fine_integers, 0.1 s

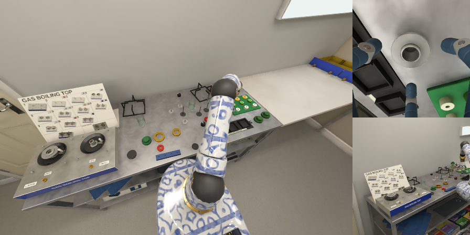R 473 -394 918, 0 0 -100, 61 -79 0, 86, tips 0 -51 147, 44 26 147, -44 26 147. Base. Camera 13 128 1595, 61 -19 -77, -31 -95 0
47254,-39397,91840,29741,10091,27,8617,0,-5089,14685,4446,2590,14692,-4405,2553,14675,0,0,0

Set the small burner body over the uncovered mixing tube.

47252,-39399,91830,29742,10091,26,8286,0,-4789,14685,4246,2490,14692,-4205,2453,14675,2,-6,0
